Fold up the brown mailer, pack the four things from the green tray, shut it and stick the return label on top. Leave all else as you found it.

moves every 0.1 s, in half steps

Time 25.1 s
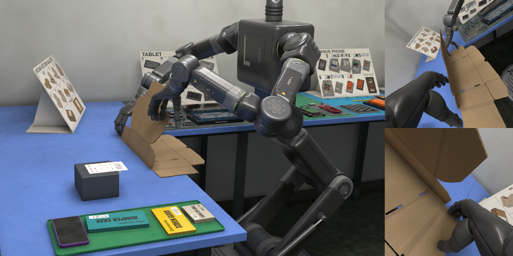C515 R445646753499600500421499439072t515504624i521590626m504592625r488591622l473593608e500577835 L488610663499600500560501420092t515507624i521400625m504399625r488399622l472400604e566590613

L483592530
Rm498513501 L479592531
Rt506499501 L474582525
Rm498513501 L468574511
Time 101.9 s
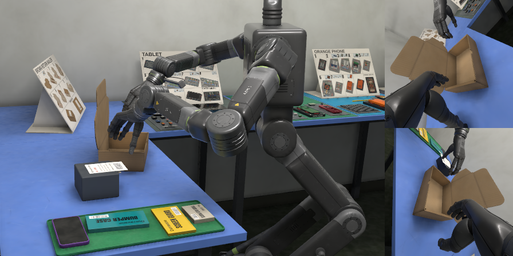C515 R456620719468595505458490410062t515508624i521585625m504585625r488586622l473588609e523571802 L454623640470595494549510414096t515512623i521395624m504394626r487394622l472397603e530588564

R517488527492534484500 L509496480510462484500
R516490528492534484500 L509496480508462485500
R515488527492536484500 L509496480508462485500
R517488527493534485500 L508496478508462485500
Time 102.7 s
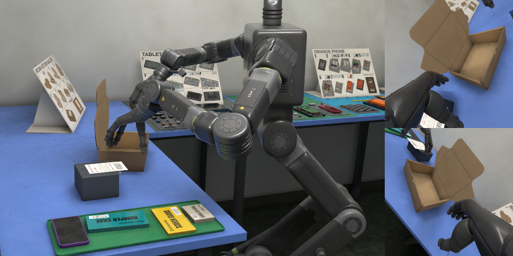C515 R462617729490599504421495439062t515508624i521585625m504585625r488586621l473588609e531569807 L458623632492600497586505449096t515512623i521395625m504394626r487393622l472396602e533590563

R516488528492534484500 L506498464507472486500i500505501m500505500r500505500l500503502
R515488524491532486500 L509498448504486489500r500505500
R510492515495520491500 L507502418502510493500i500499500m500499500l500502501
R505496506 L505504394500530497500t500491502i500499500m500501500
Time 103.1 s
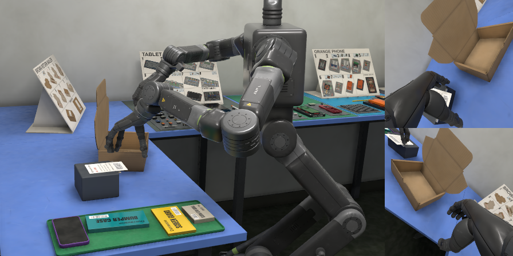C515 R466615734500600500410500457062t515508624i521585625m504585625r488586622l473588609e533567809 L460623619500600500589500455092t515507625i521402627m504397626r487399622l472399604e538587558

L500506378502540499500t500500499i500495499m500502500
R500500500500500500500 L497504378500542500500t500496501i500498500m500501500
R500500500 L494504377501542502500t500486501i500505501m500504500
L495504379501542502500t500502500i500499500m500499500
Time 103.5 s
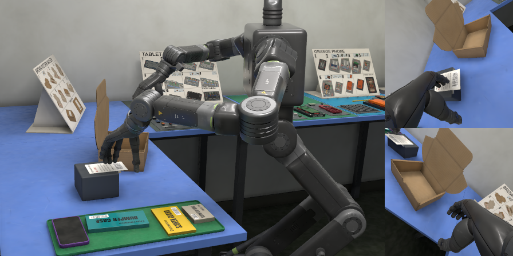C515 R465615734500600500410500457062t515508624i521585625m504585625r488586621l473588609e534567809 L459624595500600500573500432081t515497626i521402627m504400626r487399622l472399604e547575550

L497504380500542500500t500494501i500501500m500502500
L498506379500542500500t500511498i500497499m500499500
L495506379500544500500
L497506380498542501500
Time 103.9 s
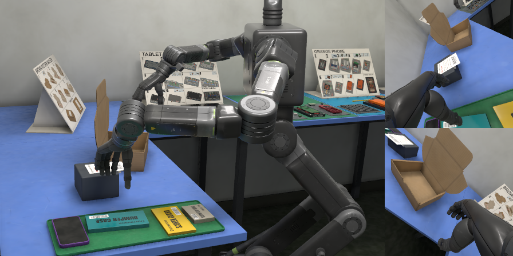C515 R466615734500600500410500457062t515508624i521585625m504585625r488586621l473588609e533567809 L459626570500600501550501414090t515505625i521400626m504400626r487399622l472399604e545574550

L496506383497542500500
L497504390497538500500
L498502429499528498500
L500500469
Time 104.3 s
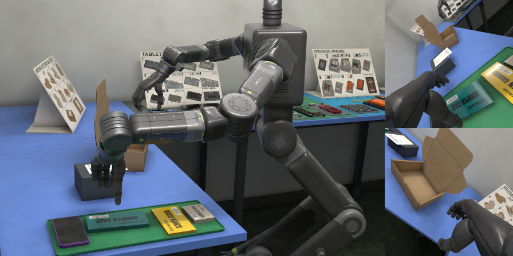C515 R465615734500600500410500457062t515508624i521585625m504585625r488586622l473588609e533567809 L458627552500600502530501405092t515507625i521400626m504399626r487399622l472399604e533575555

hold
hold
hold
hold
hold
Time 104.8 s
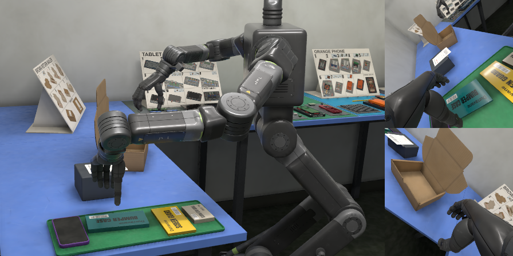C515 R465615734500600500410500457062t515508624i521585625m504585625r488586621l473588609e533567809 L458627551500600500530500405092t515507625i521400626m504399626r487399622l472399604e532575555

R501498504 L503496500
L506494501
hold
hold
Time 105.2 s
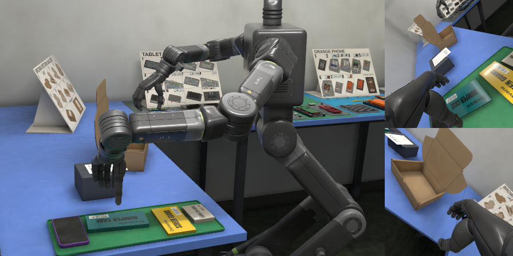C515 R465615734500600500410500457062t515508624i521585625m504585625r488586621l473588609e534567809 L459626551500600500530500405092t515507625i521400626m504399626r487399622l472399604e533575555

hold
Ll500501501
Lt500501500i501498500r500505500
Lt500503499i502496499m501498500r500526497l501515505
Lt500504499i502495499m502496500r502556474l505544499
Lt500504499i502496499m502495500r502553454l507560475
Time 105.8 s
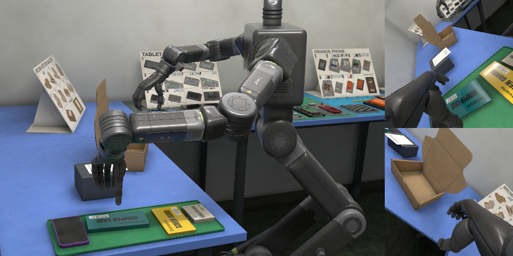C515 R465615734500600500410500457062t515508624i521585625m504585625r488586621l473588609e534567809 L459626551500600500530500405096t515510624i523395625m505397626r486441610l474430609e533575555

Lr503533453l505544454
Lr502509472l503518457
hold
Lt501501500l501500496
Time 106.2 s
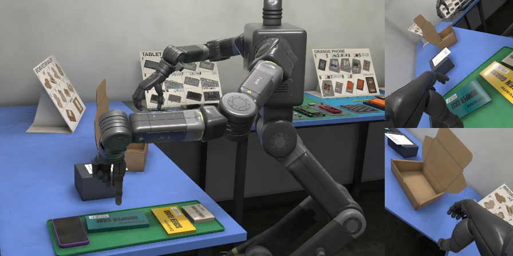C515 R465615734500600500410500457062t515508624i521585625m504585625r488586622l473588609e534567809 L459626551500600500530500405096t515512623i524394624m506394626r490460571l478461562e533575555

L500510503t500496501i500504501m500504500r500499495l501500497
L502536506i500505501
L503562510t500495501i500505501m500504500
L506570510t500497501m501500500
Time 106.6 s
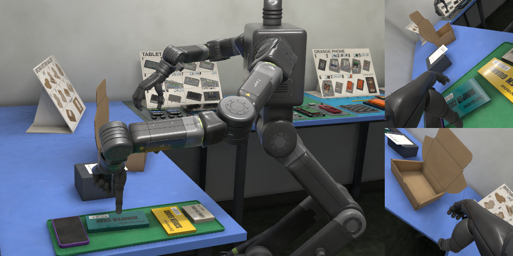C515 R465615734500600500410500457062t515508624i521585625m504585625r488586621l473588609e534567809 L459635553501600500530500405094t515508624i524399625m506398626r490460567l479461559e532578556

L503562510t500493502i500503501m500502500r500500498l500500499
L502546506t500499500i500501500m500499500r500500499l500500501
L501532502t500497501i500503501m500503500l500499500
L501524502t500493501i500504501m500505500r500500497l500499498
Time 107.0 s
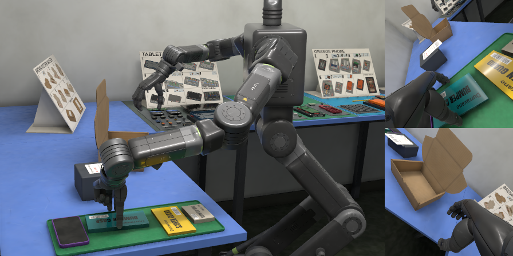C515 R465615734500600500410500457062t515508624i521585625m504585625r488586621l473588609e534567809 L459644553501600500530500405088t515504625i523402626m506399626r490460566l479461559e531582559

L501520502t500502499i500499499m500500499r500500501l500500501
Lt500501500i500499500m500499500r500500501l500501501
Lt500506499i500496499m500498500l500500501
Lt500502499i500500499m500502500
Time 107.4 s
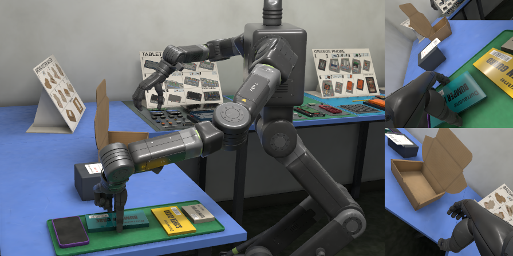C515 R465615734500600500410500457062t515508624i521585625m504585625r488586621l473588609e534567809 L460646553500600500530500405089t515505625i524401626m506401625r490460566l479461559e531583560

Lt500495499i500507499m500508500
Lt500491499i500511500m500511500
Lt500490499i500505500m500505500
Lt500501500m500505500
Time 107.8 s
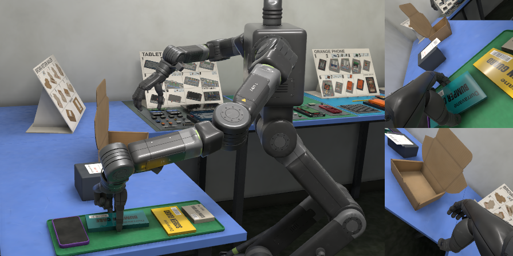C515 R465615735500600500410500457062t515508624i521585625m504585625r488586621l473588609e534567809 L459646554500600500530500405077t515499624i524407625m506407625r490460566l478460559e531583560

Lt500496501i500503500m500502500
Lt501490501i500507501m500505500r500500498l500500498
Lt501482501i500508501m500507500r500500497
Ll501500497
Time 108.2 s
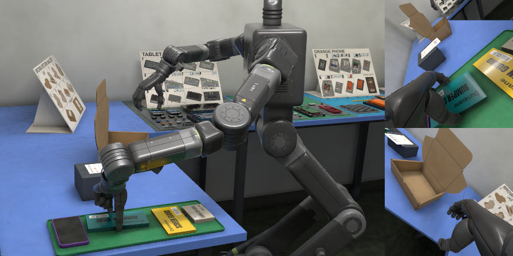C515 R465615735500600500410500457062t515508624i521585625m504585625r488586622l473588609e534567809 L459646554500600500530500405075t515498625i524408626m506408625r490460564l478460558e531583560

Li499509500m500508499r500500497
Lt500486500m500508500r500500497l501499498
Ll501499498
Lr500500497l500500498
Ll500500498
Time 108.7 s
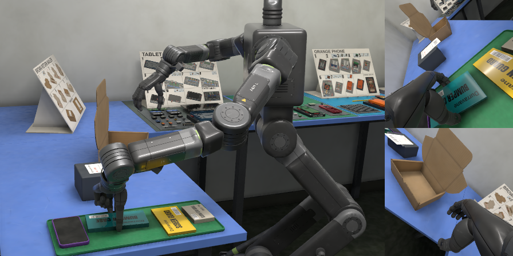C515 R465615735500600500410500457062t515508624i521585625m504585625r488586621l473588609e534567809 L459646554500600500530500405075t515498625i524409625m506408625r490460561l479460555e531583560

L501488502500498500500
L500464503r500499497l500499498
L497434513500494500500e528472474
L498410533500486500500
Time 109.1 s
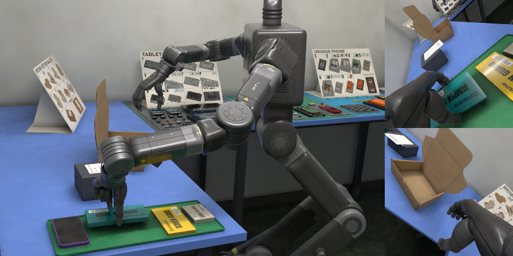C515 R465615734500600500410500457062t515508624i521585625m504585625r488586622l473588609e534567809 L459640554500600500532500405075t515499624i524409625m506409625r490459557l479459552e533580557

R503498503 L499408552500476500500t501484500r499499499l500499499
L500426565500468500500
L499454568500464500500
L499476571501460502500r500498499
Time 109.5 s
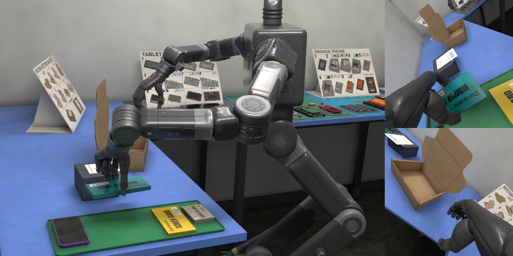C515 R466615735500600500410500457062t515508624i521585625m504585625r488586621l473588609e534567809 L459626566501600499550499413074t515498624i523409625m506409625r490458557l478458551e543575551

L498490572501458502500
L497494575501458502500
L497496575502460499500
L497498575502460499500
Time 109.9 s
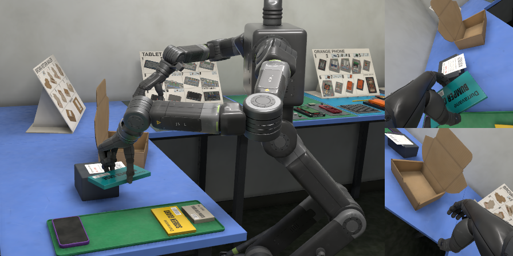C515 R466615735500600500410500457062t515508624i521585625m504585625r488586621l473588609e534567809 L458625578500600500570500428074t515498624i523409625m506409625r490457556l478458551e549572548

L497498575500458500500
L497498575501458502500
L497496575501458502500
L497496575500458500500
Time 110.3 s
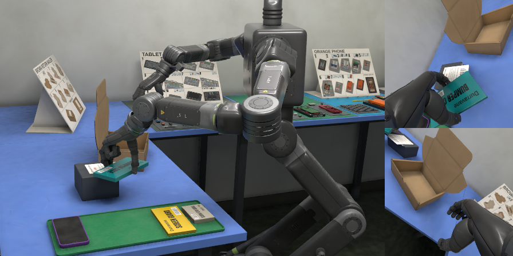C515 R466615735500600500410500457062t515508624i521585625m504585625r488586621l473588609e534567809 L457625593500600500587500451074t515498624i523409625m506409625r490457556l478458551e548575549

L496496573500458500500
L496498573500458500500
L497498575500458500500
L497496575500458500500
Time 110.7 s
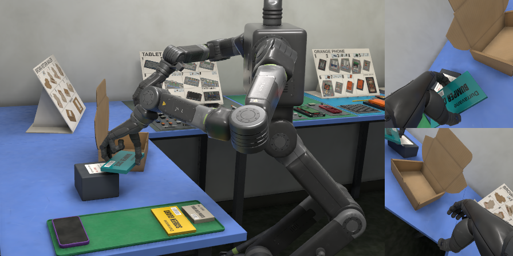C515 R466615735500600500410500457062t515508624i521585625m504585625r488586622l473588609e534567809 L456625610501600500598499481074t515498624i523409625m506409625r490457556l478458551e541584556

L497496578500464500500
L497498591500474500500
L498498603500486500500
L498498613
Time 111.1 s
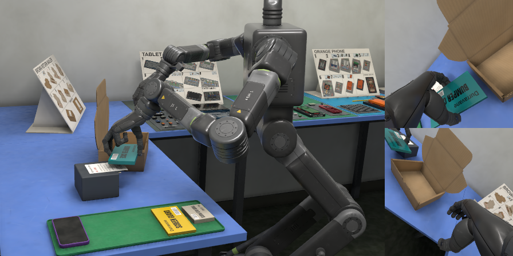C515 R466615735500600500410500457062t515508624i521585625m504585625r488586621l473588609e534567809 L456625628500600500600500500074t515498624i523409625m506409625r490457556l478458551e530595569

L498498616e437532584
L498500619e439526590
L498500619e443522594
L499500621e450520599
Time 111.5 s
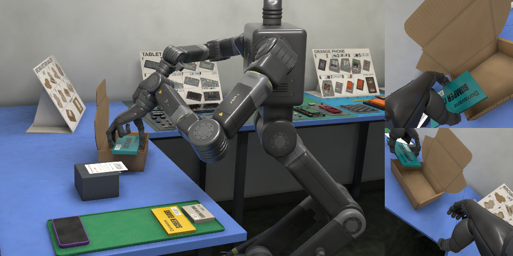C515 R465615735500600500410500457062t515508624i521585625m504585625r488586622l473588609e534567809 L455625651501600500600499501074t515498624i523409625m506409625r490457556l478458551e517601586

L501498619e454514601
L499498618e460510601
L499498599e469504588
L501498557
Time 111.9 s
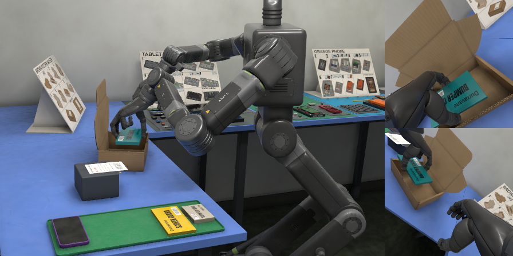C515 R465615735500600500410500457062t515508624i521585625m504585625r488586622l473588609e534567809 L454625675501600500600499501074t515498624i523409625m506409625r490457556l478458551e509603606

hold
L502498496501500502500
hold
L502500499t502485501
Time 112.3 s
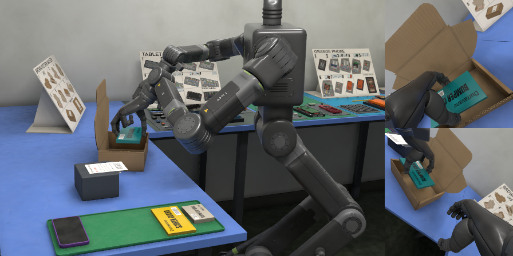C515 R465615735500600500410500457062t515508624i521585625m504585625r488586621l473588609e534567809 L454625677500600500600500501074t515498624i523409625m506409625r490457556l478458551e508603608

L491520505500498500500
L481546511500496500500
L479564509
L488570505
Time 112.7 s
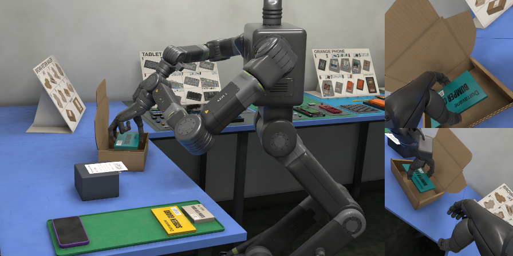C515 R465615735500600500410500457062t515508624i521585625m504585625r488586621l473588609e534567809 L451633679501600500600499502075t516499625i523409625m506409625r490457556l478458551e510605610

L497564500
L500556497
L500542497t500484500m500506499
L502530499e506504498
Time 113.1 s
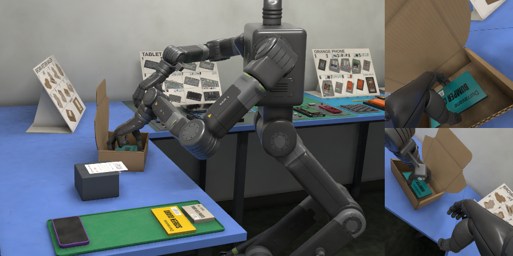C515 R465615735500600500410500457062t515508624i521585625m504585625r488586622l473588609e534567809 L450645679500600500600500502075t516499625i523409625m506409625r490457556l478458551e513608610

L500514500
hold
hold
hold
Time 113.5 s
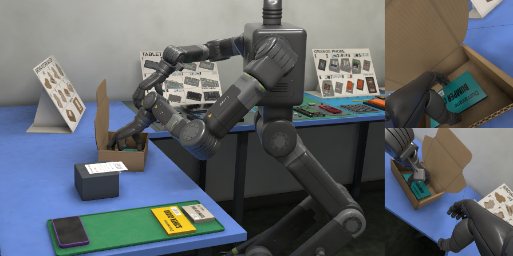C515 R465615735500600500410500457062t515508624i521585625m504585625r488586621l473588609e534567809 L450647679500600500600500502074t516498625i523409625m506409625r490457556l478458551e513608610

hold
L503498497
L502498496
L502498496t499485500i500508501
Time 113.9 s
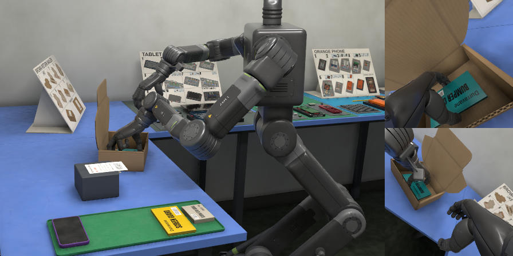C515 R465615735500600500410500457062t515508624i521585625m504585625r488586622l473588609e534567809 L450647679500600500600500502074t516498625i523409625m506409625r490457556l478458551e513608610

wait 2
Lt500491500i500505500m500504500
Lt500498500i500501500m500501500
Lt501501500i500499500m500499500
Lt501501500i500498500m500498500
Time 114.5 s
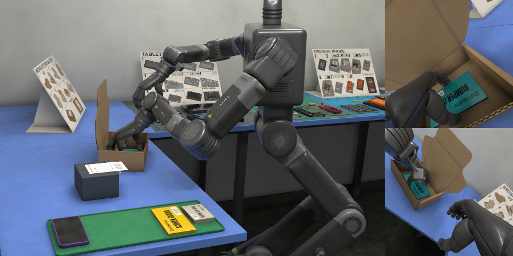C515 R465615735500600500410500457062t515508624i521585625m504585625r488586622l473588609e534567809 L450647679500600500600500502077t515500624i524408625m506408625r490457556l478458551e513608610

Lt501501501i500498500m500498500
Lt500502501i500497500m500497500
Lt500506500i500493500m500493500r500502502l500501502
Lt500505500r500503504
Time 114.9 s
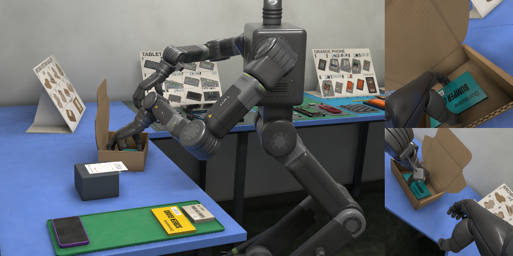C515 R465615735500600500410500457062t515508624i521585625m504585625r488586621l473588609e534567809 L450647679500600500600500502084t515503625i524404626m506404625r490457556l478458551e513608610

Lr500502507l501502505
Lm500499500l500501503
L502488499r500500503
L502460499r500500502l501501503
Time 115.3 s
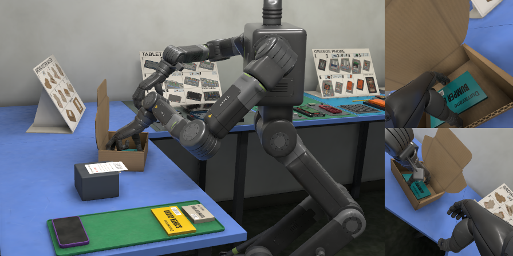C515 R465615735500600500410500457062t515508624i521585625m504585625r488586621l473588609e534567809 L450646679500600500600500502092t515507625i524400625m506400625r490459563l478460556e513608610

L503432497r500500502
L508420494l501501503
L514424486r500500502l500500502
L522426474e486482477
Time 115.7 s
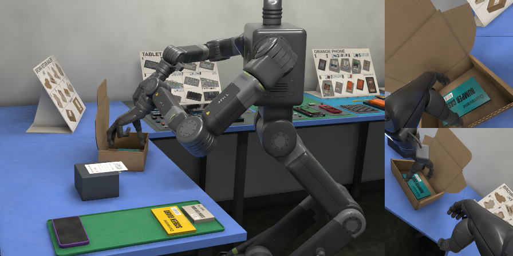C515 R465615735500600500410500457062t515508624i521585625m504585625r488586621l473588609e534567809 L451632678500600500600500502092t515507625i524400625m506400625r490459565l479461559e510605609

L527440451e497484459
L520464421e513490432
L512488396e529492413
L508498384
